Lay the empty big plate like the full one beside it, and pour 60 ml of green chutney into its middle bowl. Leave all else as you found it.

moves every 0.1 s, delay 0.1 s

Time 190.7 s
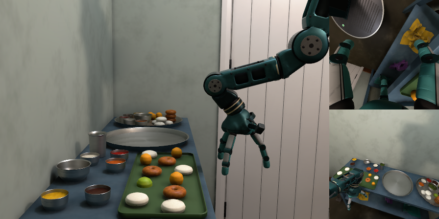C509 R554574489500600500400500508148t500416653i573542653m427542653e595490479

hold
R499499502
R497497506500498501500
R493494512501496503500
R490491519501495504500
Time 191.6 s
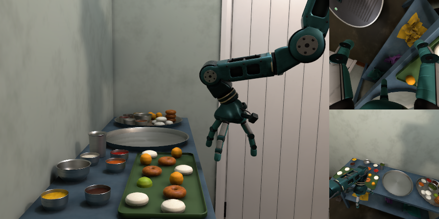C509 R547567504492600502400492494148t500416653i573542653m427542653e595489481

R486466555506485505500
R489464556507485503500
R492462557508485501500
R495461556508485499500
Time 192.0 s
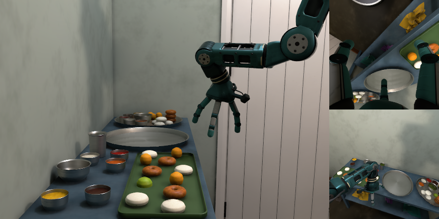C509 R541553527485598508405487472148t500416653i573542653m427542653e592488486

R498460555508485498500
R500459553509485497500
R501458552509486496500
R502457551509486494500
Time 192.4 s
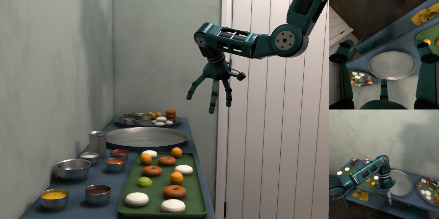C509 R540535550485598516413495451148t500416653i573542653m427542653e588486493

R503456551509485493500
R503454550509485492500
R503452549509485491500
R502450548509485490500
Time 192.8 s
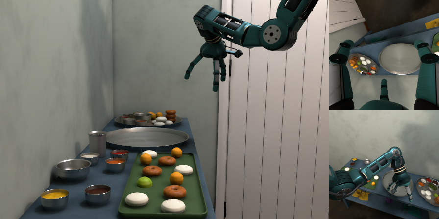C509 R542517572490596525425510434148t500416653i573542653m427542653e583481502

R501449547509485489500
R500448545510485489500
R499449541510486489500
R497453536509487490500
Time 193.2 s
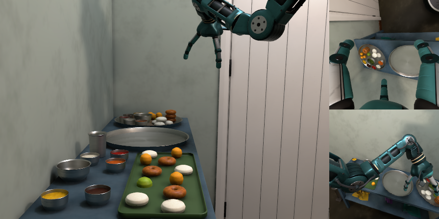C509 R542495591499593536444529422148t500416653i573542653m427542653e577473513

R496460530508489491500
R496467523507492493500
R497477515505494495500
R498485509503496497500
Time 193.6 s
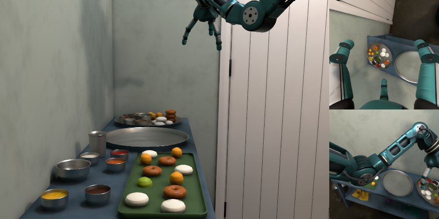C509 R541479604504589546460543419148t500416653i573542653m427542653e572466520

R499492504
R499496502501499500500
hold
hold
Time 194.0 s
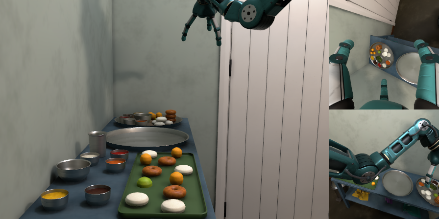C509 R540476605504588548464546419148t500416653i573542653m427542653e571464521

hold
B505500500
B518500500
B534500500
B547500500
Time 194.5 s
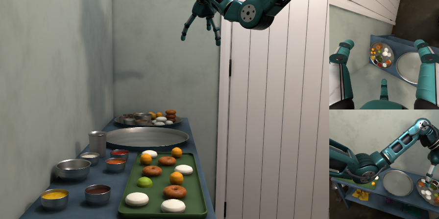C509 R539475606504588548463546419148t500416653i573542653m427542653e569465521

B554500500
B553500500
B544500500
B528500500
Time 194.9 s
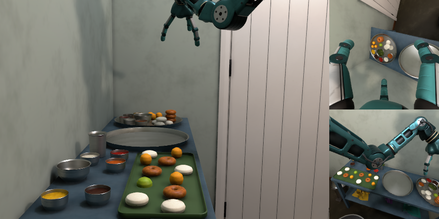C509 R516476607504588548464546419148t500416653i573542653m427542653e548465523

B512500500
hold
hold
hold
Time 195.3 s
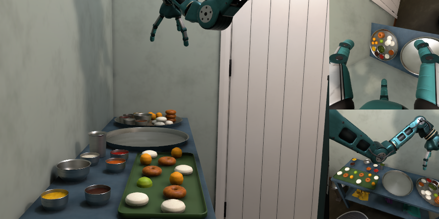C509 R509476608504588548464546419148t500416653i573542653m427542653e540464524

hold
hold
hold
hold
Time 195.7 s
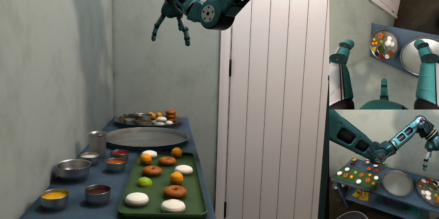C509 R509476608504588548464546419148t500416653i573542653m427542653e541465524

hold
hold
hold
R498502500
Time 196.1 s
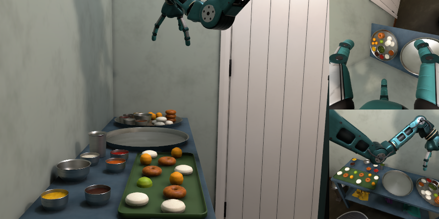C509 R510476608504588548463546419148t500416653i573542653m427542653e541465524

R499505500e500505500
R500510500e500511500
R501515500e500516500
R501519500e500519500
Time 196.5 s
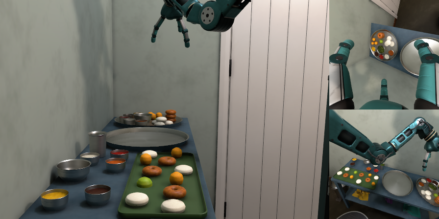C509 R510478608504588548464546419148t500416653i573542653m427542653e541467524

R500524500e501522499
R499527500e501523499
R500524500e501523499
R500523499e500522500
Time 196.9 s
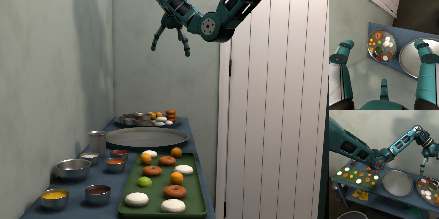C509 R510488608504588548463546419148t500416653i573542653m427542653e541475523

R501522499e500522500
R500520500e500521500
R500520500e500521501
R500521500e500521500
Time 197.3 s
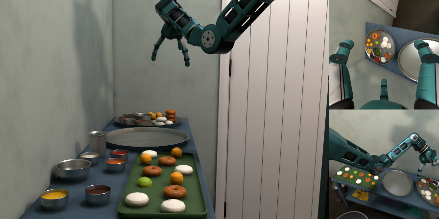C509 R510497608504588548464546419148t500416653i573542653m427542653e541485523

R500522500e500521500
R500519500e500520500
R500519500e499520500
R500520500e500521500
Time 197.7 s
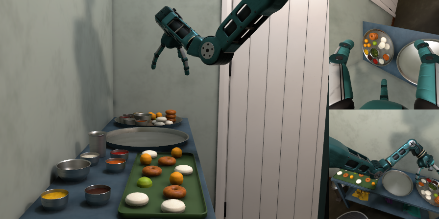C509 R510506608504588548464546419148t500416653i573542653m427542653e541493523

R500522500e500522500
R500522500e500522500
R500522500e500522500
R500521500e500521500
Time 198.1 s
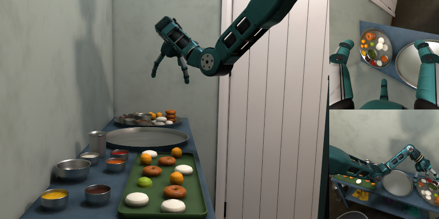C509 R510515608504588548463546419148t500416653i573542653m427542653e541502523

R500520500e500520500
R500520500e500520500
R500520499e500521500
R500520499e500521500
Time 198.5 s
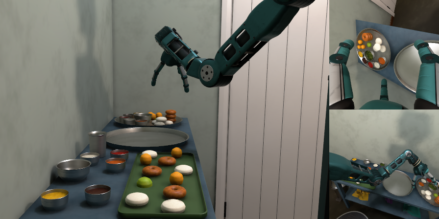C509 R510524608504588548463546419148t500416653i573542653m427542653e541511523

R500520500e500521500
R500518500e499520501
R500514500e498518502
R500508500e499512501
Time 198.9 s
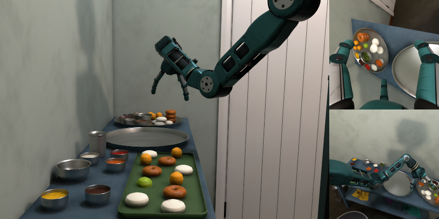C509 R510532608504588548463546419148t500416653i573542653m427542653e541520523

hold
hold
hold
hold
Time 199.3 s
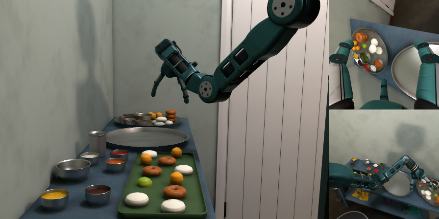C509 R510534608504588548463546419148t500416653i573542653m427542653e541523524

R500501499
R499502491500499500500t500506500i495497500m505497500
R497504481500497500500t500512500i490494500m510494500
R495506467499495500500t500511500i490494500m510494500
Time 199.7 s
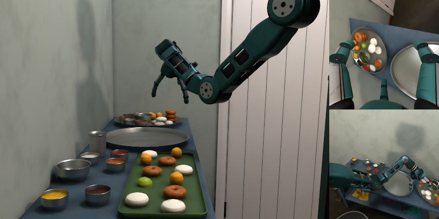C509 R510534606504588548464546419144t500420653i569540653m431540653e541523523

R494508455497493500500t500509500i491495500m509495500
R493509448496492500500t500506500i491495500m509495500
R493510445494491500500t500505500i491495500m509495500
R493510445493490499500t500505500i491495500m509495500
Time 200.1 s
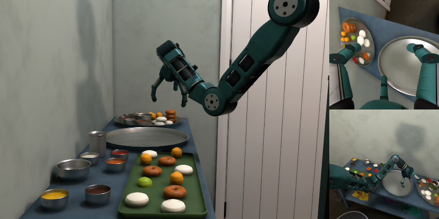C509 R507538587499589545473543414116t500432653i557533653m443533653e543531513

R492510445492490499500t500507500i491495500m509495500
R492510445491489499500t500508500i490494500m510494500
R492510445490488498500t500508500i490494500m510494500
R492510445490488497500t500508500i490494500m510494500
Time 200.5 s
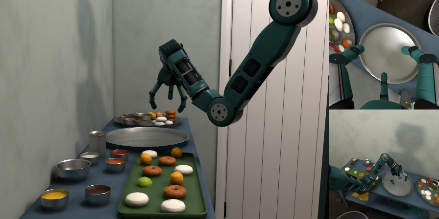C509 R504542564494594534487533406093t500441653i545526653m455526653e546537503

R492510446490488497500t500508500i490494500m510494500
R492509446490487497500t500508500i489494500m511494500
R492509445490486497500t500510500i490494500m510494500
R492509445490485496500t500512500i495497500m505497500
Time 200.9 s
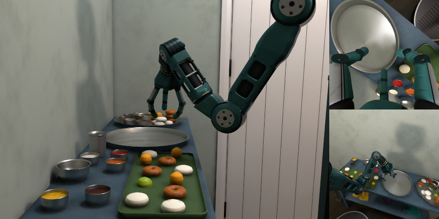C509 R500546540493598520506520402067t500451653i533519653m467519653e547540495

R492510445491484496500t500512500i496498500m504498500
R492510446492483496500t500506499i498499499m502499499
R492510446493483496500t500505498i490494497m510494497
R492510445494483496500t500503500i499499500m501499500
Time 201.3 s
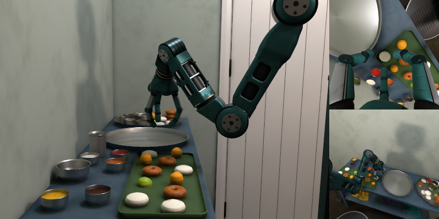C509 R497550517496600507530508405051t500463652i528516652m472516652e548542487

R491510445495482496500t500503499i497498499m503498499
R492510445497481497500t500510498i490494496m510494496
R492510445498481498500t500502501i503502501m497502501
R492509445498481499500
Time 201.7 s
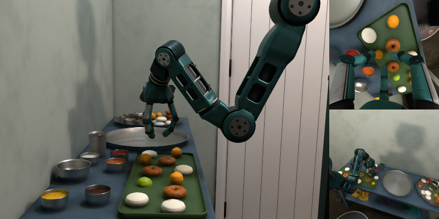C509 R494554494500600501554501416033t500471651i520511650m480511650e550543479

R492509444499481500500
R492510444499481501500t500499500
R492511445499482501500
R493511449499483500500
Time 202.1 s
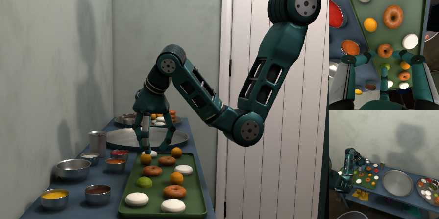C509 R491558470500600501575500434047t500468653i527516653m473516653e552544471

R494511455499485500500
R495510469499490500500
R497508483499495500500
R499505493
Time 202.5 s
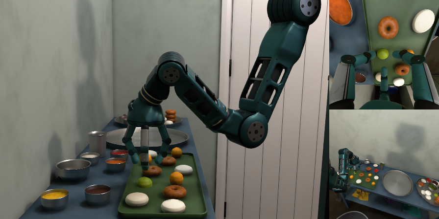C509 R488563454501600500586500448047t500468652i527516653m472516653e553543465

R500502498500499501500
R500501500
R500500500500500500500
hold
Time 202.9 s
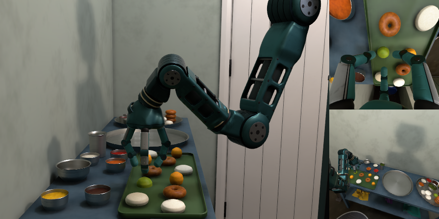C509 R488564453500600500586500450047t500468652i527516653m472516653e553544465

hold
R499506500
R499512500
R499518500
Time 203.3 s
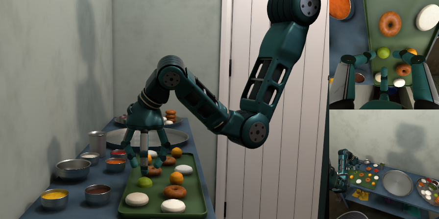C509 R488565453500600500586500449047t500468652i527516653m472516653e553544465

R499520500
R499517500
R499512500
hold
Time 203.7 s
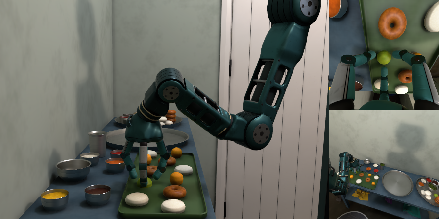C509 R488572453500600500586500449047t500468652i527516653m472516653e556545466

R500502500
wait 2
Rt500505500i495497500m505497500
hold
Rt500505500i495497500m505497500
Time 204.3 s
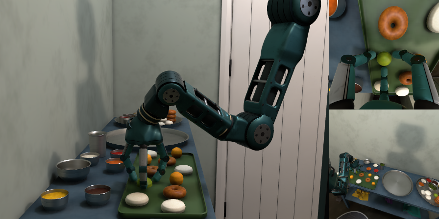C509 R487573453500600500586500449045t500469652i527515653m473515653e557545467

Rt500505500i495497500m505497500
Rt500505500i495497500m505497500
Rt500505500i495497500m505497500
Rt500502499i496498498m504498498
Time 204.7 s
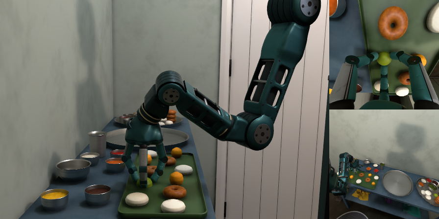C509 R487573453500600500586500449032t500476653i521512653m479512653e557545467

Rt500505498i492495496m508495496
hold
Rt500505498
R500499500
R500497500i493496497
R500493500
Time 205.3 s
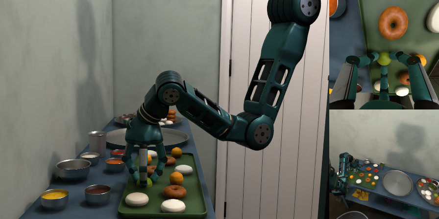C509 R488573453500600500586500449030t500476652i520512653m480512653e557545467

R500489501
R500484505500501500500
R501480511500503500500
R501479522500506500500
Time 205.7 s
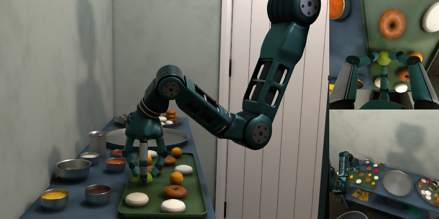C509 R488569453500600500586500449030t500476652i520512653m480512653e555545466

R502481534500510500500
R502486544500513500500
R503490551500515500500
R504494555500516500500
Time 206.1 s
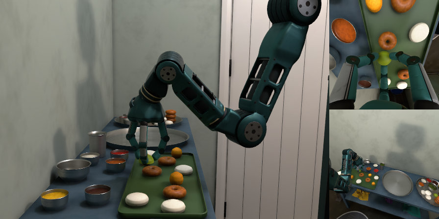C509 R488561466500600500579500438030t500476652i520512653m480512653e552544469

R504497556500517500500
R503499556501517499500
R503500556501517499500
R503500556501517500500
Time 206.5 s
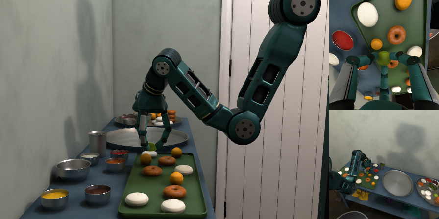C509 R490560489500600499562499421030t500476652i520512653m480512653e551544477

R503500556501516500500
R503499556501516500500
R504499556501516500500
R504500557501515500500
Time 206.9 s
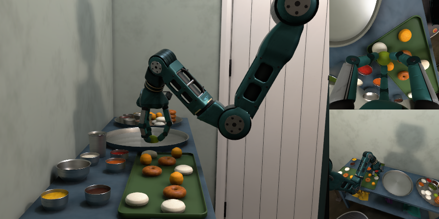C509 R491560513500600499541499409030t500476652i520512653m480512653e549542486

R503500556501514500500
R503500556501513500500
R503500556501513500500
R504501556501512500500
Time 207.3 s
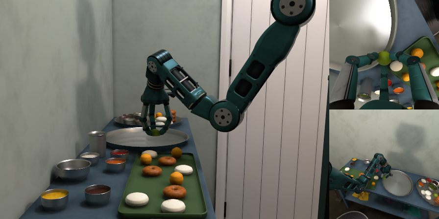C509 R492560536500600500521499402030t500476652i520512653m480512653e545539496

R504502556500511501500
R503505554500510501500
R503508551501510500500
R503512544501508500500
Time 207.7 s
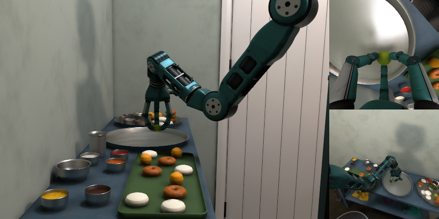C509 R494561560500600499505499400030t500476652i520512653m480512653e542533508

R502517536501506500500
R501520525501504500500
R500521514
R500519506501501500500
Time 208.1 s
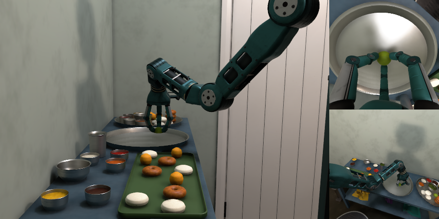C509 R495567576500600499495499400030t500476652i520512653m480512653e541528516

R500514501
R500508499
R500503499
hold
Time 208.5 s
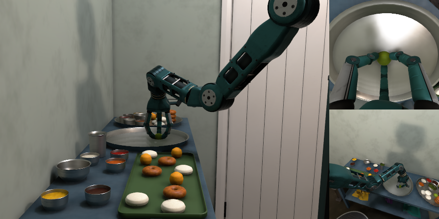C509 R495573577501600500494500400030t500476652i520512653m480512653e541529516

hold
R500500500t500503499i497498499m503498499
Rt500499500i500500501m501500500
R500499500i501500500m499500500
R500499500t500498500i501501500m499501500
R500498501t500498500i502501500m498501500
R500497501t500497500i503501500m498501500
R500491499t500492500i507504500m493504500
